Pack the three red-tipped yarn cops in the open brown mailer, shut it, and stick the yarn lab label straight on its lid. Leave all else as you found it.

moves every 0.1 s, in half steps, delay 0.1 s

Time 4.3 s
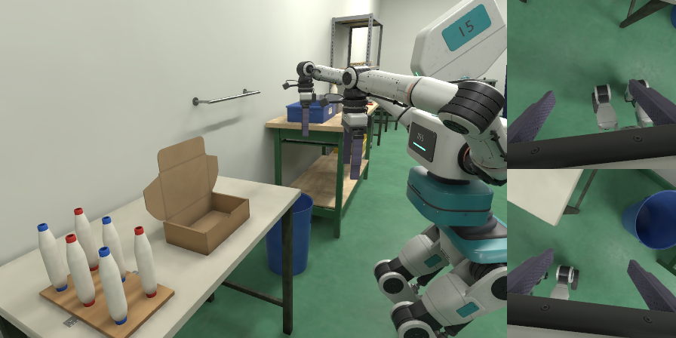C519 R556572576500600500513500599128e626524597 L571577460500600500513500599128e604523394

hold
R500496500 L500496500
R500486500e500486500 L500486500e500486500
R500472500e500470500 L500472500e500470500
R500460500e500460500 L500460500e500460500
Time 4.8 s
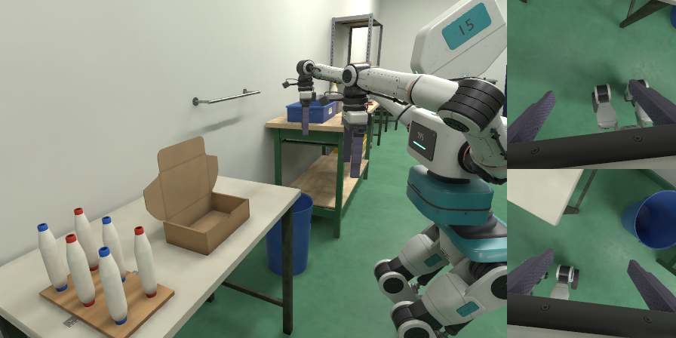C519 R556570576500600500513500599128e626522596 L571575460500600500513500599128e604522394

R500450500e499456498 L500452500e501456502
R500448500e499454496 L500448500e501454502
R500454500e499458498 L500454500e500458500
R500460500e500460500 L500460500e500460500
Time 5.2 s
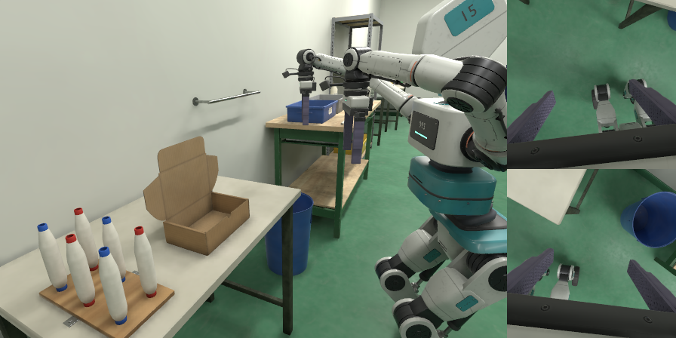C519 R556559576500600500513500599128e626513596 L571564460500600500513500599128e604512395

R500462500e500460500 L500462500e500460500
R500460500e500460500 L500460500e500460500
R500460500e500460500 L500460500e500460500
R500464500e501462502 L500462500e500462500
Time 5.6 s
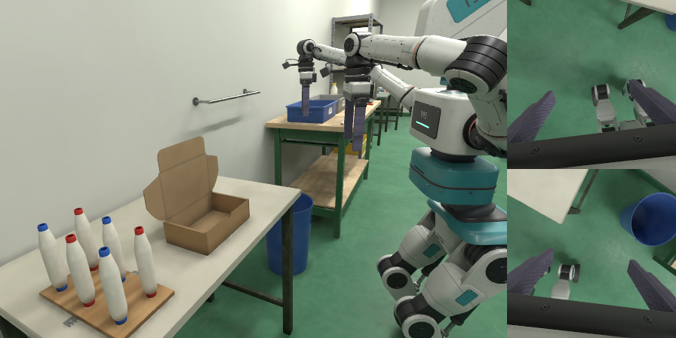C519 R556550576500600500513500599128e626504596 L571555460500600500513500599128e604503395

R500464500e500462500 L500464500e500462500
R500462500e500462500 L500464500e499462498
R500460500e500460500 L500462500e499460498
R500466500e500462503 L500466500e499462498
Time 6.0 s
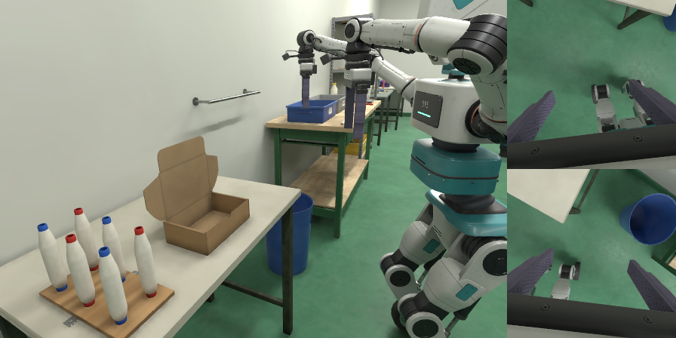C519 R556542576500600500513500599128e626496596 L571547460500600500513500599128e604495395

R500478500e501468504 L500476500e498468497
hold
hold
hold
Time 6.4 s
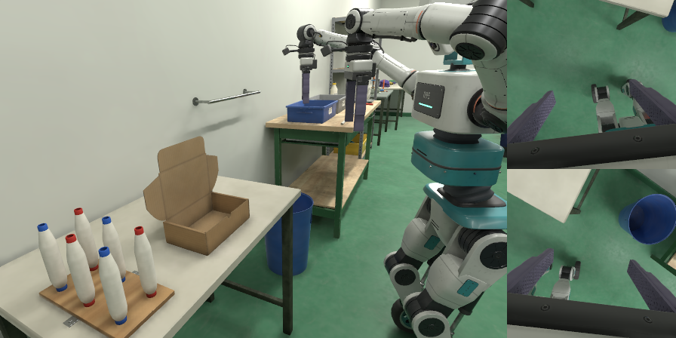C519 R556538576500600500513500599128e626489597 L571543460500600500513500599128e604488394

R500496500
hold
hold
B500500506
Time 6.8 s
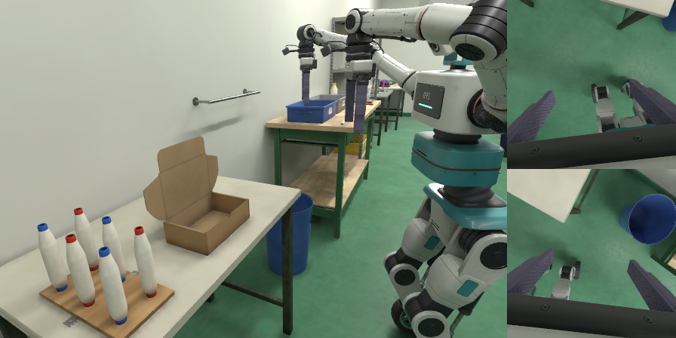C519 R556538576500600500513500599128e626489597 L571543460500600500513500599128e604489394

B500500516
B500500527
L500500497 B500500538
R499500498 L500500497 B500500548
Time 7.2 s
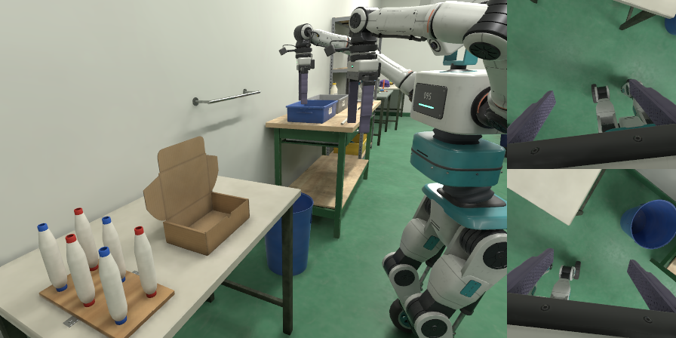C519 R551538569500600500507500600128e621489594 L572543454500600500507500600128e608489391

R498500497 B500500557
B500500564
B500500570
L502500499 B500500574
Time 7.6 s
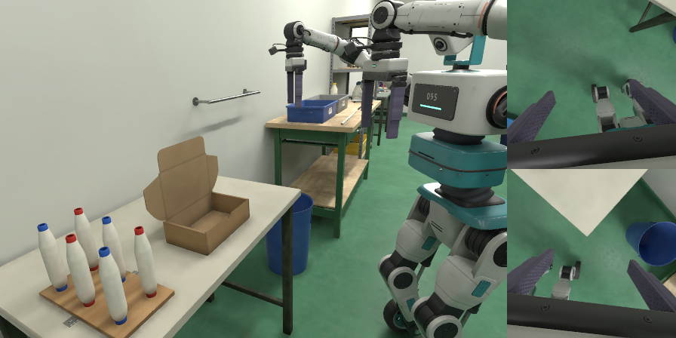C519 R539538545500600500489500599128e604489583 L580543436500600500489500599128e625489381

B500500577
B500500578
B500500577
B500500575
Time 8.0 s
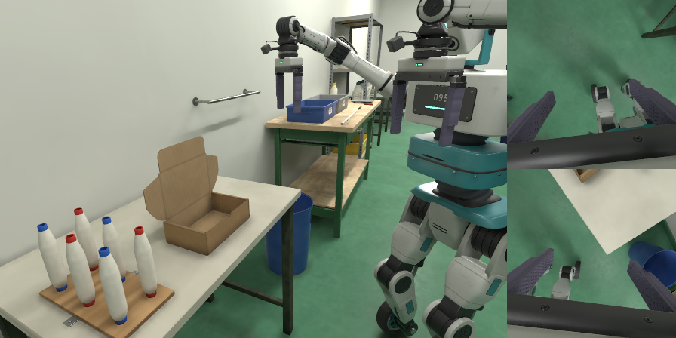C519 R530538511500600500466500594128e585489564 L596543415500600500466500594128e652489372

B500500571
B500500565
B500500558
B500500550
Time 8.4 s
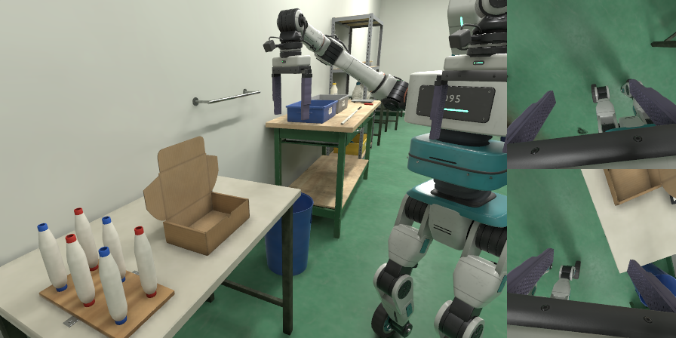C519 R529538479500600500448500585128e571489542 L613543399500600500447500585128e678489369

B500500541
L498498501 B500500530
R500500503 B500500519
L498500501 B500500508
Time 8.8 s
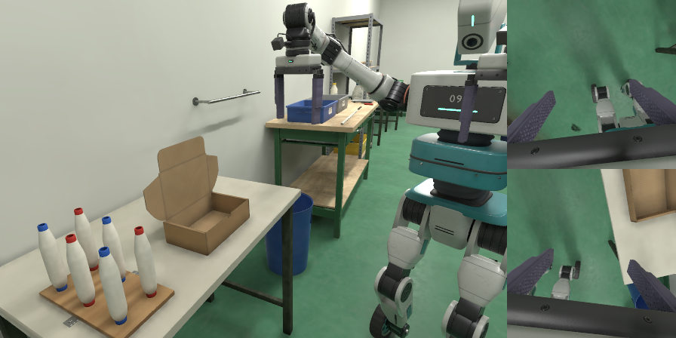C519 R531538463500600500438500579128e565489528 L624543393500600500438500578128e694489370

R500500503 L498500501
hold
hold
hold
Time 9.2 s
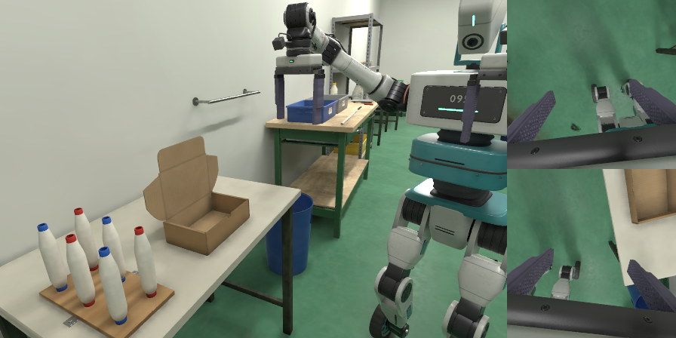C519 R531538462500600500438500578128e564489527 L624543393500600500437500578128e695489371

hold
B504500500
B511500500
B519500500
B528500500
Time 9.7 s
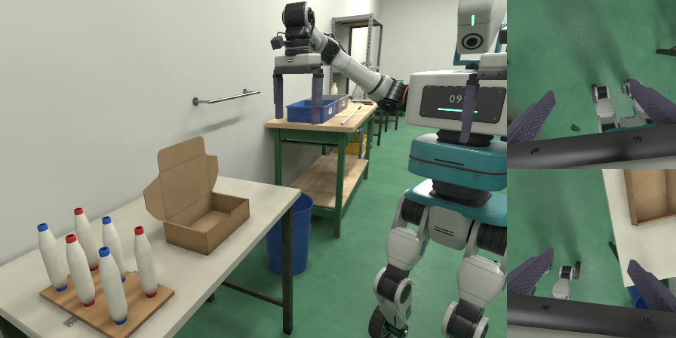C519 R529538461500600500438500578128e563489526 L622542391500600500437500578128e693489369

B536500501
B543500501
B549500500
B555500500
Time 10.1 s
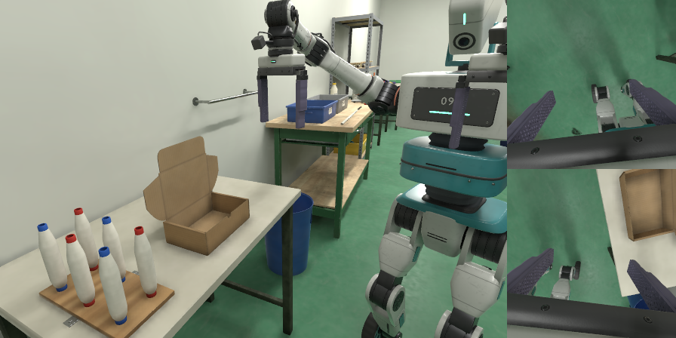C519 R516538450500600500438500578128e551489516 L609543380500600500437500578128e682489360

B559500501
B563500501
B567500501
B569500500
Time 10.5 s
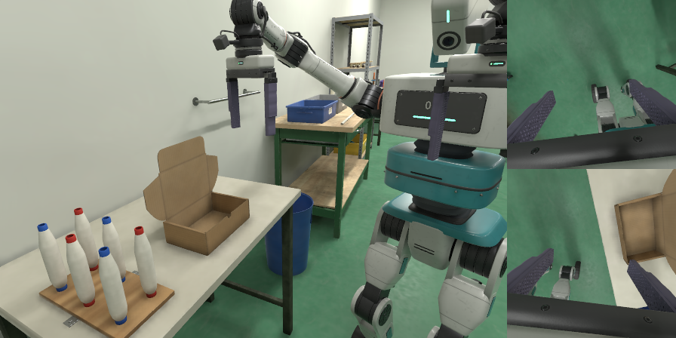C519 R495538433500600500437500578128e531489500 L589543364500600500437500578128e662489344

B570500500
B570500501
B569500501
B567500501
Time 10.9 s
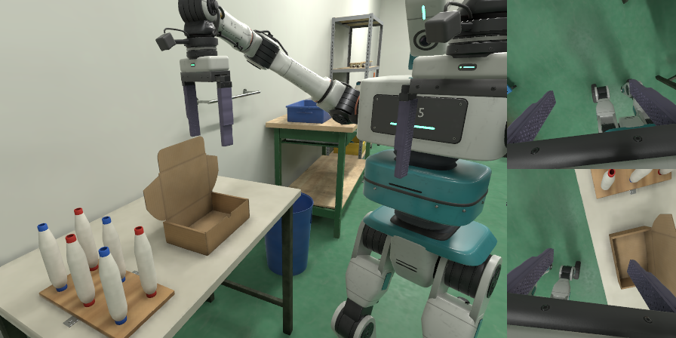C519 R471538413500600500437500578128e507489481 L565543344500600500437500578128e639489325

B564500501
B560500501
B555500500
B550500500
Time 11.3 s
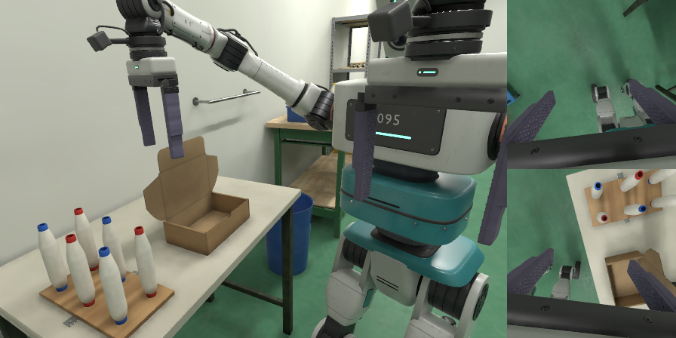C519 R450538395500600500437500578128e485489462 L543543327500600500437500578128e617489307

B544500500
B536500501
B528500501
B521500500
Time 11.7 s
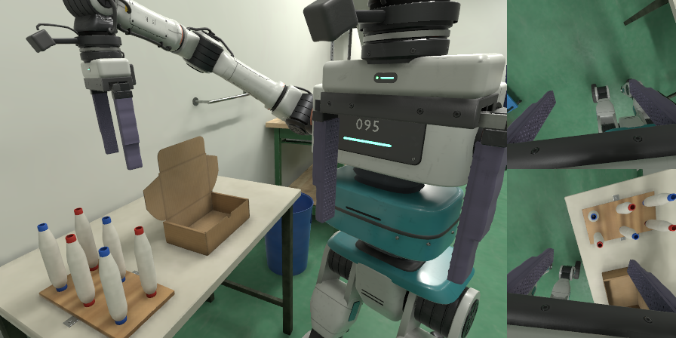C519 R435538384500600500437500578128e470489450 L529543315500600500437500577128e602489295

B513500500
hold
hold
B500500500
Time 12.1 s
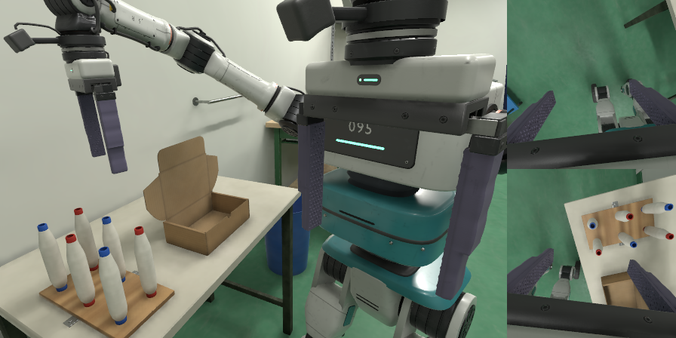C519 R432538381500600500437500578128e465489446 L526543312500600500437500577128e597489291

B501500498
B501500492
B501500483
B501500474
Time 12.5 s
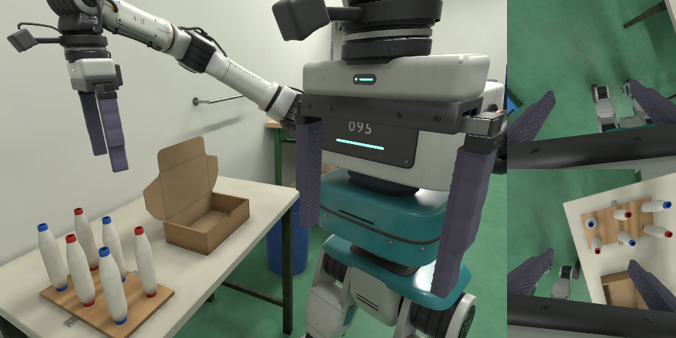C519 R431538383500600500438500579128e465489447 L524543313500600500438500578128e596489291

R500500503 L498500501 B500500466
B500500458
B501500451
B501500444
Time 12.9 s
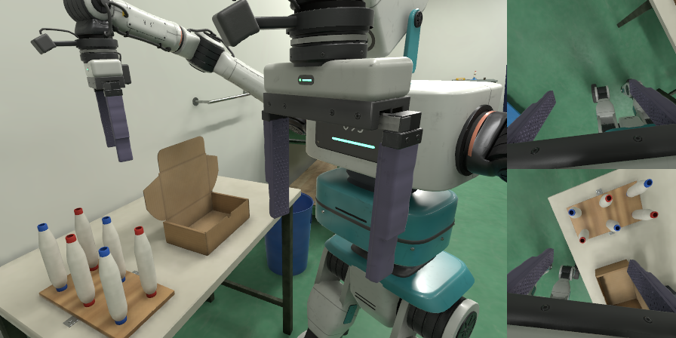C519 R429538400500600500447500585128e469489458 L514543320500600500447500585128e584489290

R498500501 L498500501 B501500438
R500500503 B501500433
B501500429
B501500425
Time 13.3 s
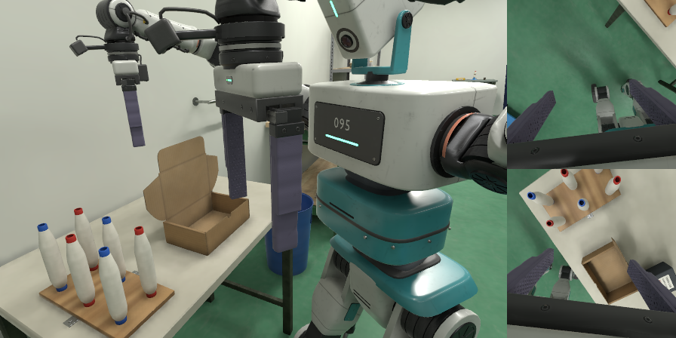C519 R430538429500600500465500594128e480489477 L497543334500600500465500593128e561489290

B501500422
B501500420
B501500418
B502500418
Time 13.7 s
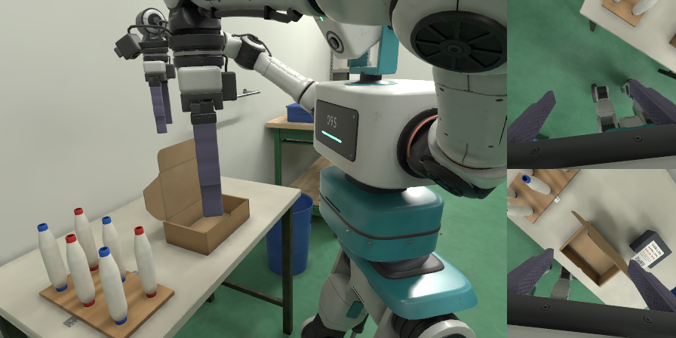C519 R438538463500600500488500599128e498489498 L481543355500600500488500599128e533489298

B502500419
L498500501 B501500421
B501500423
B501500427
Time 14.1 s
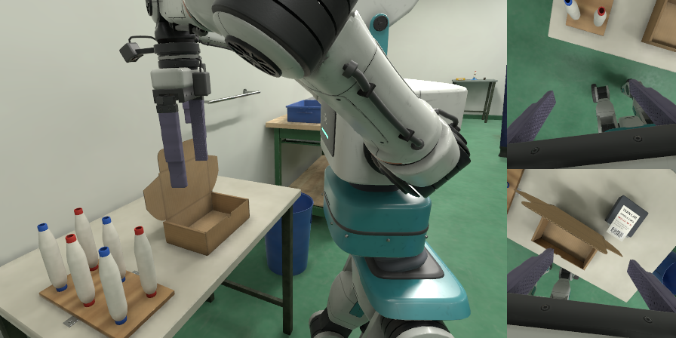C519 R455538495500600500513500599128e522489515 L470543380500600500512500599128e506489312

B501500431
B501500436
L502500499 B501500441
B501499448
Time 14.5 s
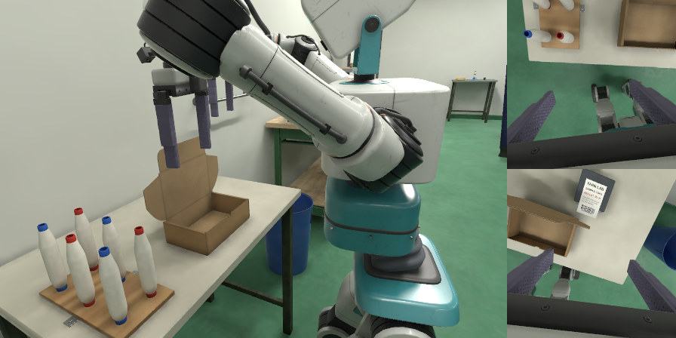C519 R475538518500600500533500594128e545489524 L465543402500600500533500595128e486489329

B501499455
R499500498 L499500498 B500500462
B500501470
B500500479
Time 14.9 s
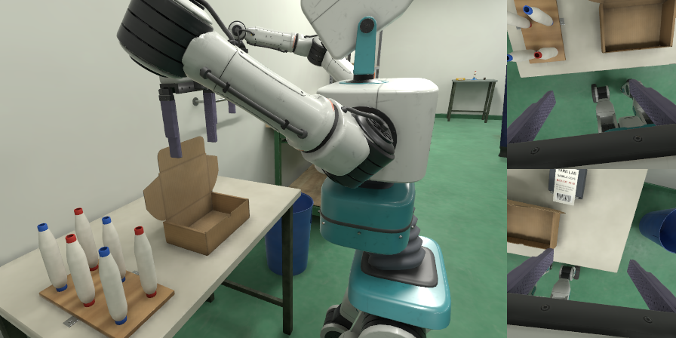C519 R490538531500600500545500589128e561489527 L465543417500600500545500589128e476489343

R499500498 B500500487
R497500500 L499500498
R499500498 L500500497
hold
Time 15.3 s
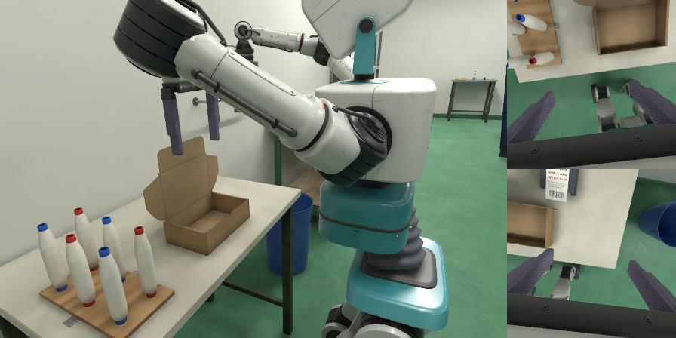C519 R493538533500600500548500588128e566489528 L466543420500600500548500588128e473489347

hold
hold
hold
hold
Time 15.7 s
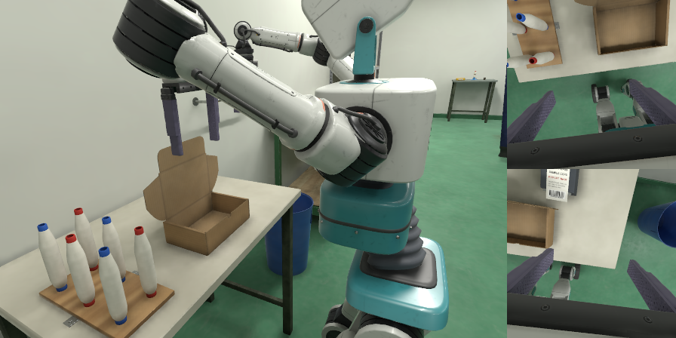C519 R493538533500600500548500588128e566489528 L466543420500600500548500588128e473489346

L463520479505498511460
L428540460512496524460
L416550449512494528460
L417548451512494528500e508540428
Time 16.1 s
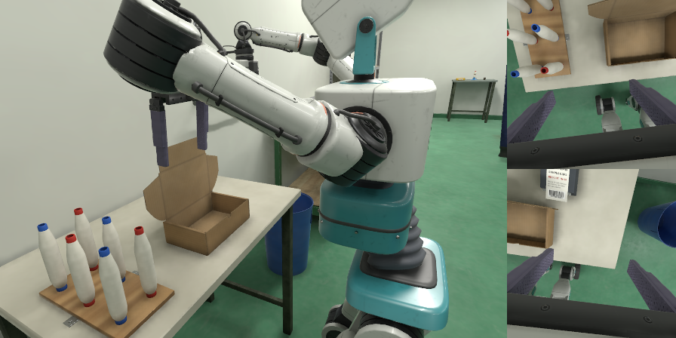C519 R493538533500600500548500588128e566489528 L456548414489599505546500589126e473493339

L416546453512494528460e512542430
L416544453512494528466
L417548451511494529500
L420548451512494531500
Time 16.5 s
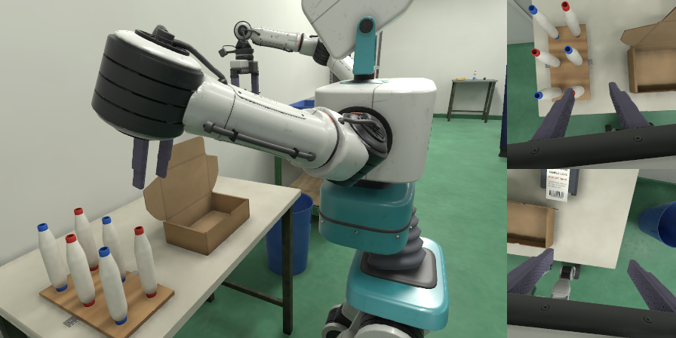C519 R493538533500600500548500588128e566489528 L437559404468594513541501591060e475503324

L422550452513494530500
L426552449512494528500
L430558449513494530500
L436564450513494530500
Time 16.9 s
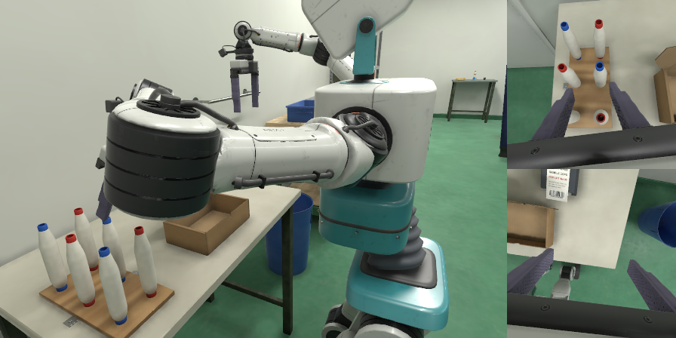C519 R493538533500600500548500588128e566489528 L421570393448583520537501593060e480516310

L440568459511494526500
L442570472509494523500
L444564490505496514500
L450554505502498506500
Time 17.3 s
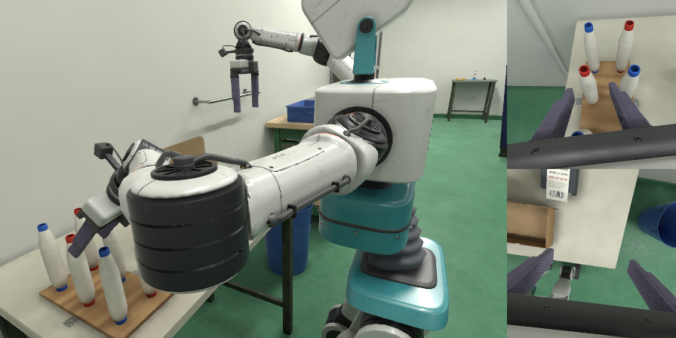C519 R493538533500600500548500588128e566489528 L408585385433571523533500594060e486527303

L456544514
L463538514
L479522508
hold
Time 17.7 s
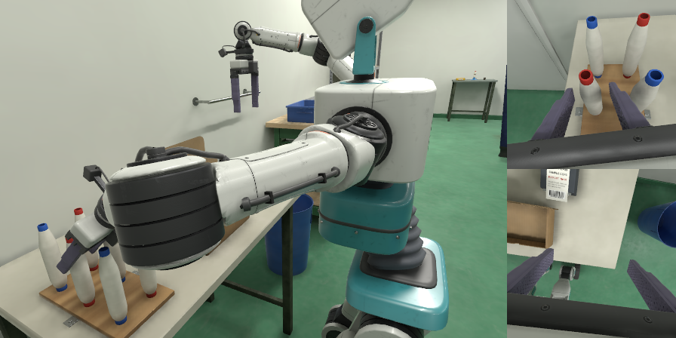C519 R493538533500600500548500588128e566489528 L399595388432570523533500595060e480527308

hold
L500498500
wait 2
L500500500500500500470
hold
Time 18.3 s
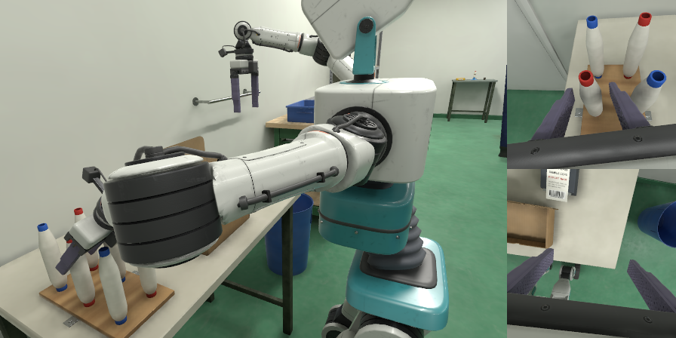C519 R493538533500600500548500588128e566489528 L399595388432570523533500595060e480527309

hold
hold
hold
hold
